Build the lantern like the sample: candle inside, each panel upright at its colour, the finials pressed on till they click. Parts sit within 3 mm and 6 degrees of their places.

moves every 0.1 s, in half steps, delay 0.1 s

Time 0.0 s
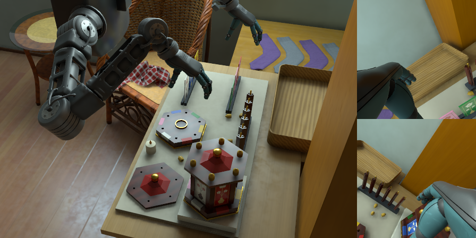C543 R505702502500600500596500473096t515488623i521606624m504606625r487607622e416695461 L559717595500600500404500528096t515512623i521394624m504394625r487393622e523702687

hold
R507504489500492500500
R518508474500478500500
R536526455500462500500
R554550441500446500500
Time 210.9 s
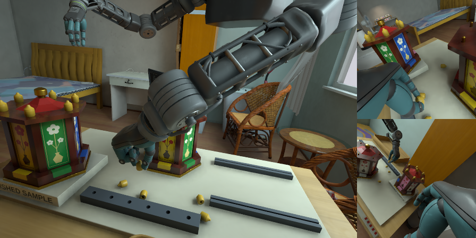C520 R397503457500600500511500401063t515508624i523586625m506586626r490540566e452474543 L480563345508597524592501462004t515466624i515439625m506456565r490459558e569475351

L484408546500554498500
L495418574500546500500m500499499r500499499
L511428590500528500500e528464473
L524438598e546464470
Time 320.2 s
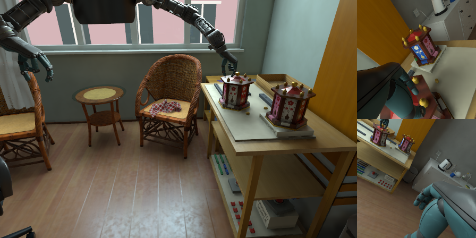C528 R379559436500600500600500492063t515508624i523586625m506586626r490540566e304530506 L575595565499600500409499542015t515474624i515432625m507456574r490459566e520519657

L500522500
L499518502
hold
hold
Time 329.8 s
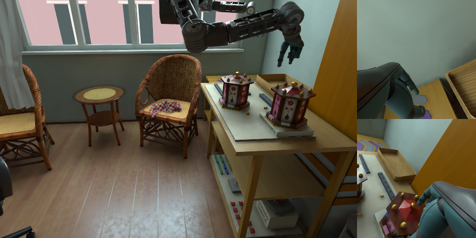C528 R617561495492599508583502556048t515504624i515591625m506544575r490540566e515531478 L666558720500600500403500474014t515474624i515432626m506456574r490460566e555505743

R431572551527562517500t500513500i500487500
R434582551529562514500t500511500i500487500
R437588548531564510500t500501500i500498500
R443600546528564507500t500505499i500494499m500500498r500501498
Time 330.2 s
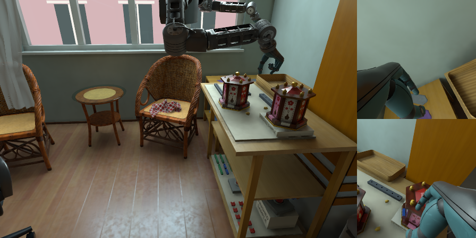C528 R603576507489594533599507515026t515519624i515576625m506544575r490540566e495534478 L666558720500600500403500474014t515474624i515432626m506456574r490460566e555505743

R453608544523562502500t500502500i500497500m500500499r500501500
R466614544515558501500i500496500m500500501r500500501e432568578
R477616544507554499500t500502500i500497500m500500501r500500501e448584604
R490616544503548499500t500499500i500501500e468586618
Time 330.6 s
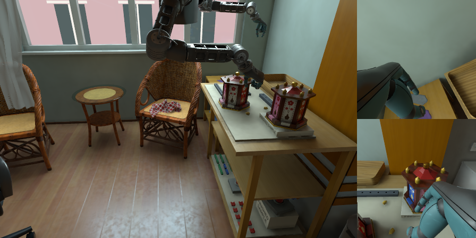C528 R593598518506586550595511471020t515522624i515572625m506543574r490541566e477543489 L666558720500600500403500474014t515474624i515432626m506456574r490460566e555505743

R502616543500540500500t500505499i500495499m500500499r500500499e489580625
R513614544499532502500t500499500i500501500m500501500r500499500
R516606545499524502500t500504500i500496500m500500499r500500499
R517584539499514502500t500498501i500502501m500500501r500500501
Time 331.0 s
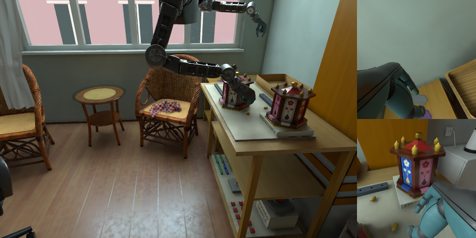C528 R594622527521585548582511443017t515525624i515569625m506543574r490540565e474560515 L666558720500600500403500474014t515474624i515432626m506456574r490460566e555505743

R515560529497506501500
R509532513
Rt500499500
R500500500500500500500
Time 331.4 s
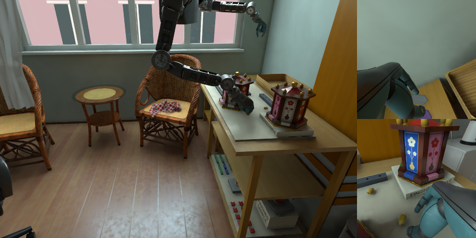C528 R597636533524586545578511438019t515523625i516571626m506543574r490540566e479566527 L666558720500600500403500474014t515474624i515432626m506456574r490460566e555505743

hold
R502500501500502500500
R512500508501506498500
R519502516501510498500
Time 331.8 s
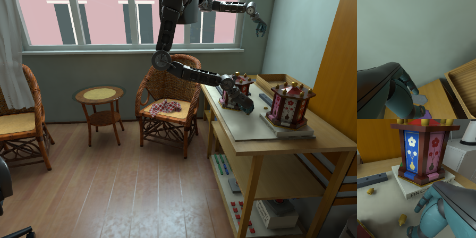C528 R598636533525586545577511437019t515523625i516571626m506543574r490540566e479566527 L666558720500600500403500474014t515474624i515432626m506456574r490460566e555505743

R516506517
R508510511
R505512504500500500500
R504516506
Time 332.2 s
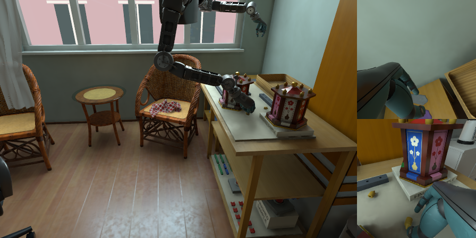C528 R601637536527585545575511434019t515523625i516571626m506543574r490540566e482568533 L666558720500600500403500474014t515474624i515432626m506456574r490460566e555505743

R507524514
R509532518e517504506
R507522512e513502500
Re504500497
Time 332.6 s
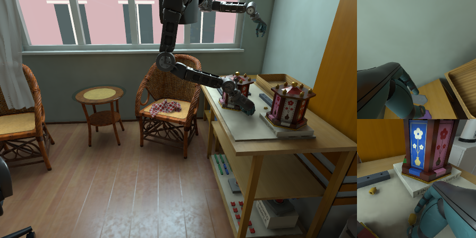C528 R602642539527585545575511434019t515523625i516571626m506543574r490540566e485568535 L666558720500600500403500474014t515474624i515432626m506456574r490460566e555505743

Ri499501500
Ri499502500
Rt500506500i499496500
R499506502502498501500
R499508502502496501500i500496500
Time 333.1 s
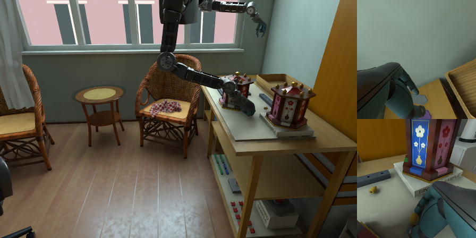C528 R603642539528585544575510434017t515524625i515569625m506543574r490540566e485568534 L666558720500600500403500474014t515474624i515432626m506456574r490460566e555505743

Rt500505500i500495500
Rt500505500i500495500
R495508506499498502500t500502500
Rt500503499
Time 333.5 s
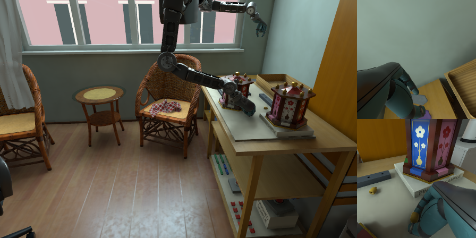C528 R603642539528585545576510435010t515530625i515566626m506543574r490540566e486568533 L666558720500600500403500474014t515474624i515432626m506456574r490460566e555505743

Rt500508497i501491497m500500498r500500498
Rt501514496i502486496m500500497r500500497
Rt501514496i503485495m500500497r500500497
R493506506m500500497r500500497
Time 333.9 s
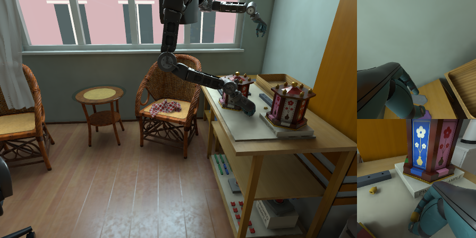C528 R604643539527585544576509436007t515531624i515565625m506544573r490540565e486568533 L666558720500600500403500474014t515474624i515432626m506456574r490460566e555505743

R490500502i502486496m500500497r500500497
R485494495m500500497r500500497
R476490480t500508497i501490497m500500497r500500497
R472484462t500507498i501493498m500500497r500501497
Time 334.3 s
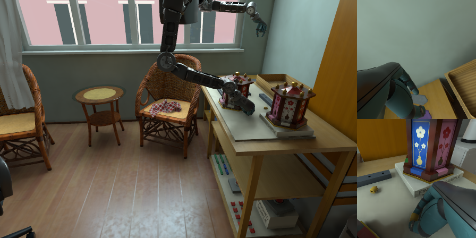C528 R602642539527585545576510436004t516534624i516561625m506544569r490540561e484568532 L666558720500600500403500474014t515474624i515432626m506456574r490460566e555505743

R458486440500502500500t500503499i500497499m500500497
R442494426502506501500
R432498419502514501500m500501498r500501499
R430500418500522500500t500505499i500495499m500501499
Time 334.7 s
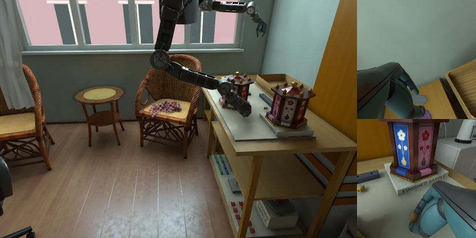C528 R593640527527585545575511434005t515533624i515562625m507544565r490541558e476564524 L666558720500600500403500474014t515474624i515432626m506456574r490460566e555505743

R432502424500526500500i501495499
R437504428500524500500
R453506445500520500500
R468510465500514500500t501505499m500500501e482494509
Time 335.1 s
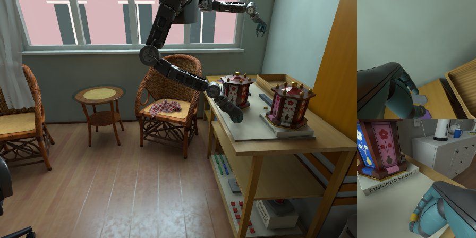C528 R578640510534585540562511423005t515533624i516562625m507545564r490542557e465559524 L666558720500600500403500474014t515474624i515432626m506456574r490460566e555505743

R485512486500508500500r500500501e495500506
R495512496e503502504
R503510499
R502508501
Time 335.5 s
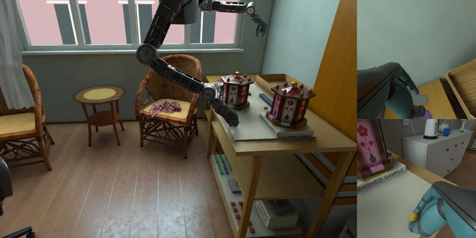C528 R574642505537585538557512418005t516533624i516562625m507545565r490542558e463559525 L666558720500600500403500474014t515474624i515432626m506456574r490460566e555505743

R499508502t499506498i500494498
Rt498507498
hold
Ri501496499m500500501r500500501
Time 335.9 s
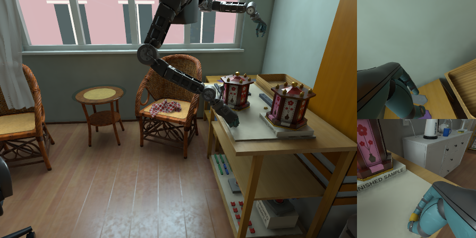C528 R575643505537585538557511418006t517532624i516561625m507545565r490542558e463559525 L666558720500600500403500474014t515474624i515432626m506456574r490460566e555505743

Rm500499502
Rr500499501
Rt498505499m500500501
Rt499502500i500499500m500501499r500500499
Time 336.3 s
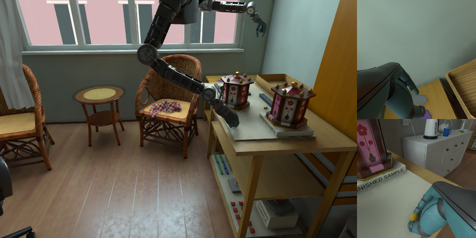C528 R575643505537585538557511418005t517532624i516561625m507544567r490542559e463559525 L666558720500600500403500474014t515474624i515432626m506456574r490460566e555505743

Rt500499500i500501500r500501499
Rt500497500i500503500
Rt500495500i500505500
Rt498492500i499509501m500500502r500499504
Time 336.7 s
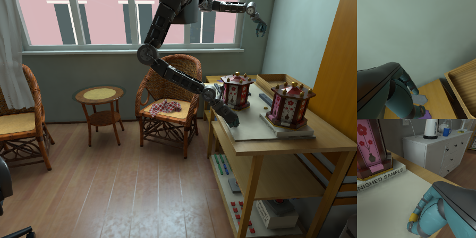C528 R574643504537585538557511418008t518530624i516562625m507545566r490542558e463559525 L666558720500600500403500474014t515474624i515432626m506456574r490460566e555505743

Rt497492500i499510501r500499505
Rt497496500i498512501m500498505r500499505
Ri498513501r500499504
Ri498513501m500499504
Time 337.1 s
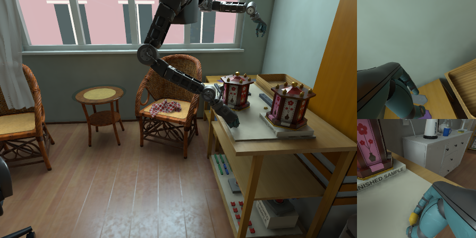C528 R574643505537585538557511418018t516522624i516565624m507544569r490541563e463559526 L666558720500600500403500474014t515474624i515432626m506456574r490460566e555505743

Rt500501500i498513502
Ri498513502m500500502
Ri498514502m499501502
hold
Ri498515502m500501501
R500502496t500503500i499505502
R497484492t500505499i500500501
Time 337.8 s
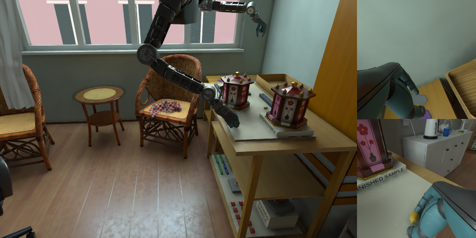C528 R574643505537585537557511418018t515523624i515569625m506543574r490540566e463559526 L666558720500600500403500474014t515474624i515432626m506456574r490460566e555505743

R493464488499496502500t501511498i501492498m500500497r500500498
R495460491491482509500t501515496i502483495r500500497
R502468496482466518500t501513497m500500497r500500497
R511476501474454521500t499493502i499506502m500500502r500500502
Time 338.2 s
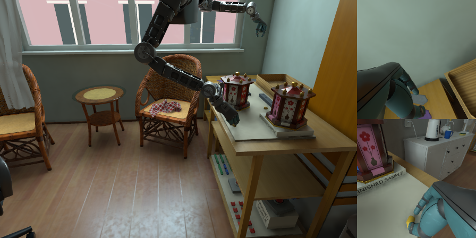C528 R573637503532587537561511421004t516533623i516562624m506544572r490540564e460556521 L665558720500600500403500474014t515474624i515432626m506456574r490460566e555505743

R511482505469446523500i498510503
R508490511465444523500
R507494512464444520500m500500501
R506496516462446515500
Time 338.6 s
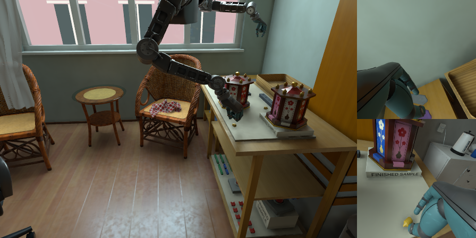C528 R573634504505597522585508447012t515528624i515566625m507544573r490540566e466550505 L666558720500600500403500474014t515474624i515432626m506456574r490460566e555505743

R503496517460446510500
R500498520459444507500
R498500519459444503500
R494502517459446498500
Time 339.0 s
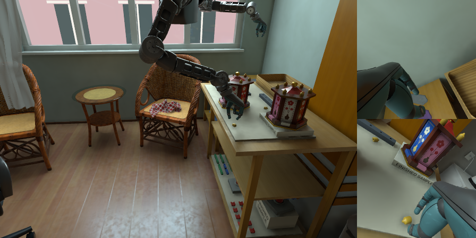C528 R573633506494599491599505484014t515526625i515567625m507544574r490540566e471547497 L666558720500600500403500474014t515474624i515432626m506456574r490460566e555505743

R491504518459446494500e494488488
R490504517461446488500
R490502513465448485500
R489504508471458486500
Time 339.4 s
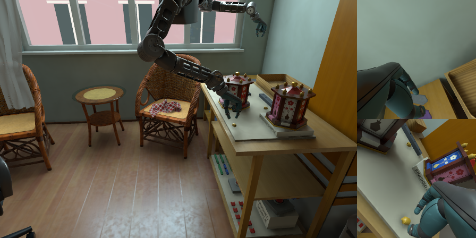C528 R572634509509592461597501524014t515526625i515567625m507544574r490540566e469545495 L666558720500600500403500474014t515474624i515432626m506456574r490460566e555505743

R494506504479470488500
R499504502490484493500
R500500500
hold
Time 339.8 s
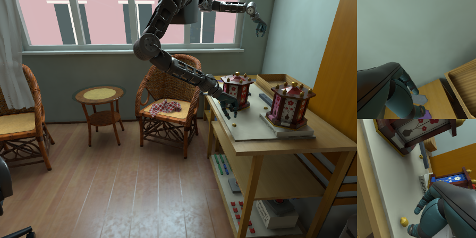C528 R572634510527583451589499546014t515526625i515567625m507544574r490540566e466544497 L666558720500600500403500474014t515474624i515432626m506456574r490460566e555505743

hold
hold
hold
R503512504500504500500
R503522508500506500500
